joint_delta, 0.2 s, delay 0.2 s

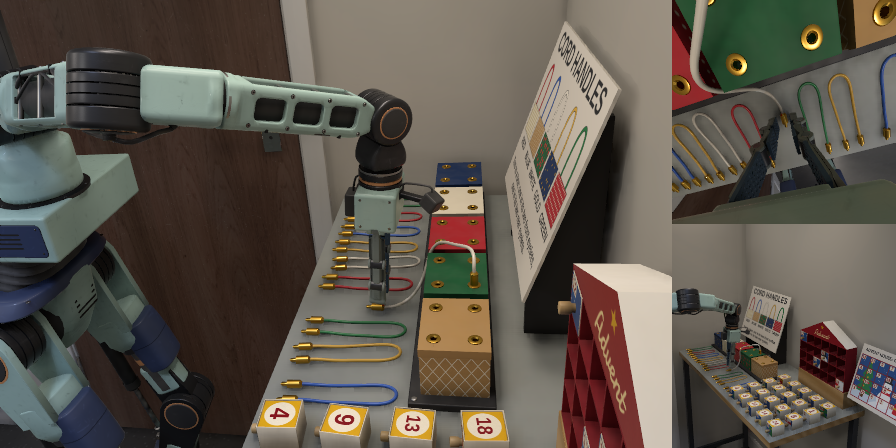R joints 39 78 70 83 108 -75 41, 583 -6 48, -8 0 -100, -4 -100 0, 21. Torso joints 414. Base. Camera 725 -816 584, -22 86 -45, 98 19 -11

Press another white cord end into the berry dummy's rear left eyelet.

R488522481482486520496500 B500500500
